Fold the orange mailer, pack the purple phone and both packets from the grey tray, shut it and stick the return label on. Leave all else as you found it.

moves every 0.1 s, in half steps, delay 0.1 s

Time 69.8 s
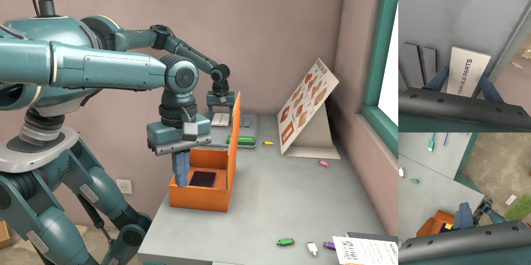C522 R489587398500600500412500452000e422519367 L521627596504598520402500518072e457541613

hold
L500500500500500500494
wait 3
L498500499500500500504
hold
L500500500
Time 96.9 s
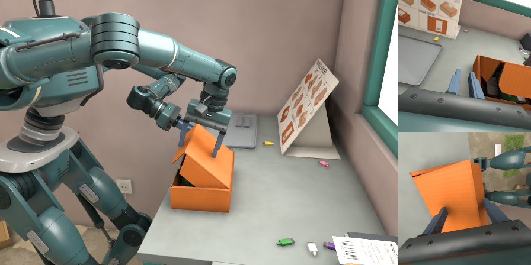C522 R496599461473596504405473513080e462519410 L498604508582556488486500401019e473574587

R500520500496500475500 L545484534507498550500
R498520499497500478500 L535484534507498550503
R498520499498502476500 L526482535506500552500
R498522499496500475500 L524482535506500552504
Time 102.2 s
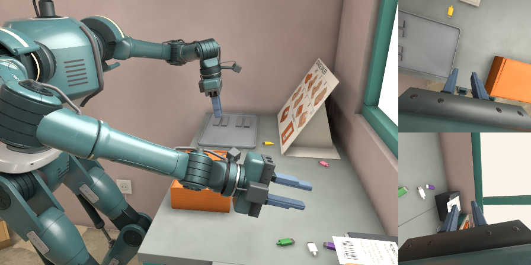C522 R549592389597526495526403504030e434541371 L515595524517598498486500401030e477554594

R491510466507516498500e497508498
hold
R500500500
hold
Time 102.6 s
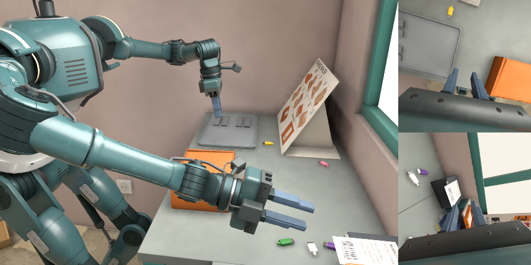C522 R547594380595524483524403495030e433543370 L515596524517598498486500401030e477555594

hold
R520538497496500489500 L498502459500500503500
R540574493494500478500 L497504418501500506503e547506428
R553582489496498479500 L500504403501502506500
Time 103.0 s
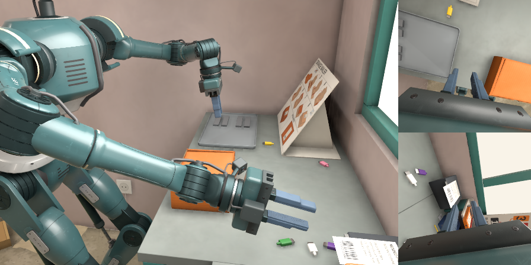C522 R549596380596520482520402497030e435547372 L514595521517599497486500401030e479555591

R557560490496498482495 L499502412502502504500
R549538494497500488500 L496502412501500506500
R536518495499500494470 L498502406501500506503
R524504495 L499502402499502504500
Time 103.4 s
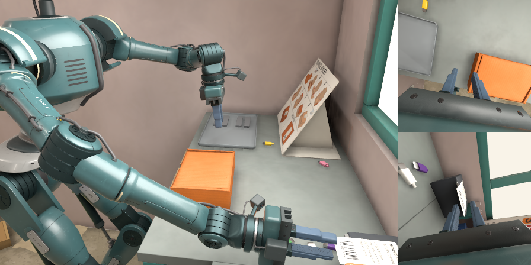C522 R561610378598507483507400500025e445564386 L514596500512599499486500401033e488557572

R514502498 L497502403499502504500
L497502433
R506498499 L499500472500500500500
hold
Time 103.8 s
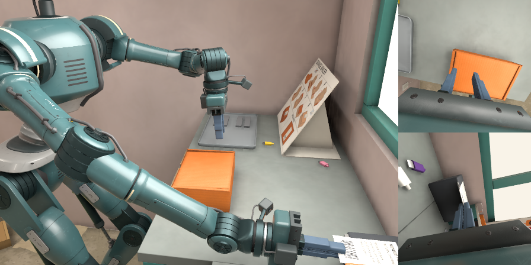C522 R564611377598507483507400499000e447566391 L513597481509600499485500401036e492557553

hold
R498500499
hold
hold
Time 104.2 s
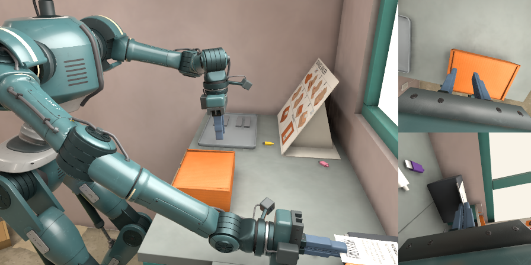C522 R565611377598507483507400499000e448566391 L513597480509600499485500401036e492557553

R484482501
R464454505e465454434
R447436511
R438434516
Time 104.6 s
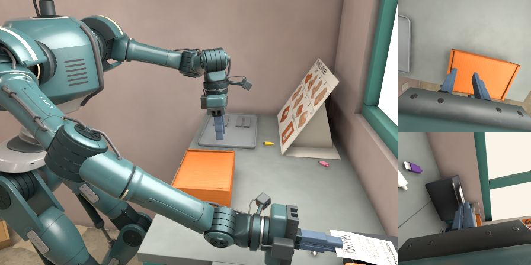C522 R561606377598506482506400499000e444562384 L513597480509600499485500401036e492557553

R431440526
R426460542e449462455
R424480555
R423494563500498500500
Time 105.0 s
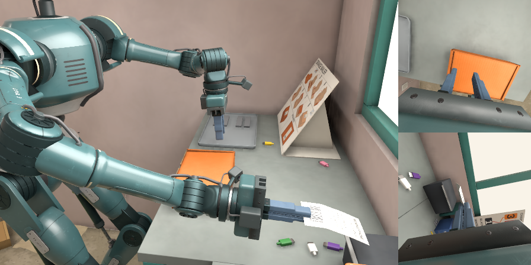C522 R546594383598507482507400499000e432551371 L513597480509600499485500401036e492557553

R422498564
R423500567e475498486
R423500567e482500491
R424500565500498500500e485504494
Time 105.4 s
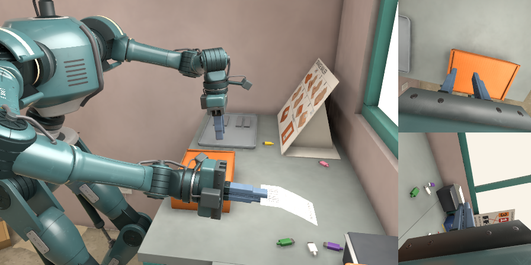C522 R529593397598507483507400499000e424550367 L513597480509600499485500401036e492557553

R424502565
R424502568
R423500567
R423500567e506524509
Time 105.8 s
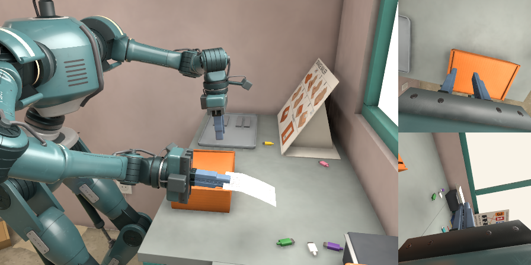C522 R512593412598507484507400499000e422553366 L513597480509600499485500401036e492557553

R424500568500498500500e513524512
R427502571e520534520
R438502576e533546532
R463506587e556552552
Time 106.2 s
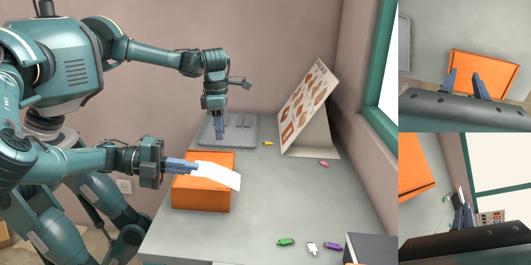C522 R495593427599507485507400499000e424559368 L513597480509600499485500401036e492557553

R488508596e570554570
R506508599e569554581
R513512597e547564580
R513526587e525568576
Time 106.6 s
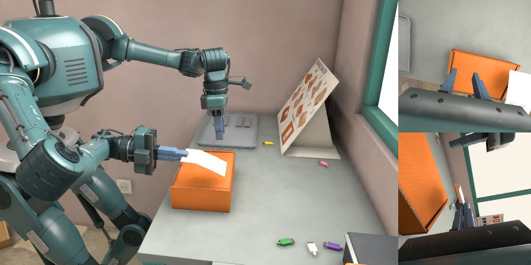C522 R491594447599507485507400499000e437570383 L513597480509600499485500401036e492557553

R509532569e518550563
R504518538
hold
hold
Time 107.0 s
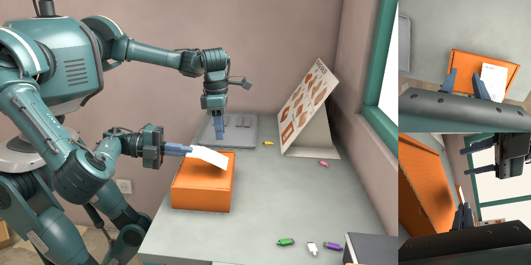C522 R493599462599507485507400499000e442581396 L513597480509600499485500401036e492557553

hold
R500520500500498503500 L496508465
R498538499499498504500 L489516427e502498434
R498540496501500508500 L487524410e498500419
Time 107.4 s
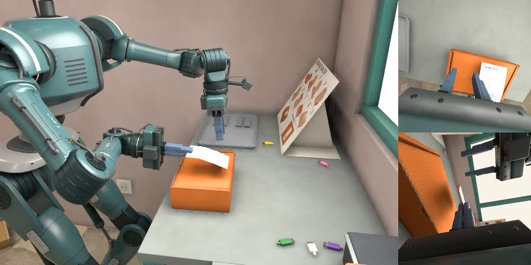C522 R493601462599508485508400499000e441581396 L513597477509600499485500401036e492557550

R498530499503500512500 L488530416e493504422
R499524502502500514500 L490544440
R499520502502500517500 L495554466
R497516500501500516500 L498552489
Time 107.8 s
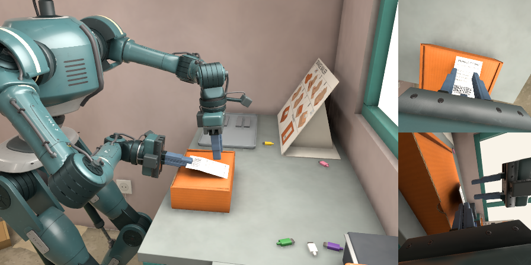C522 R493608461598516486516401498000e440583396 L510604460509600499485501401036e491558534

R494510501502500511500 L500540497
L500530500
L500522500
L500516500
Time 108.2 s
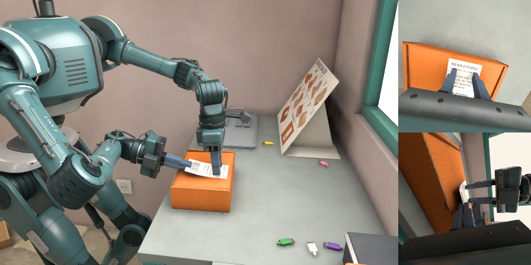C522 R492610462596524486524403497000e439583396 L510613458509600499485500401036e490563533

R500500500500500500513 L500518500
R500494500
R498490499
R494492501
